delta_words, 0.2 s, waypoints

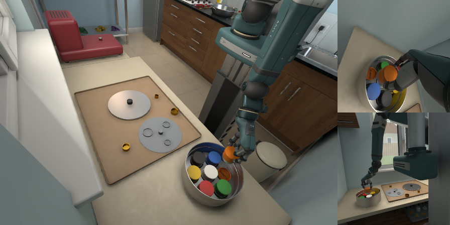R 303 475 289, -14 99 -1, -2 -1 -100, 33, tips 15 14 124, 15 78 125, 7 45 63. Base. Camera 626, 10 71 69, 99 -14 0

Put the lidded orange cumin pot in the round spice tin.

R right 16 down 8 near 23 ccw 2 close 15t500514498i501487498m500499501 B500500500
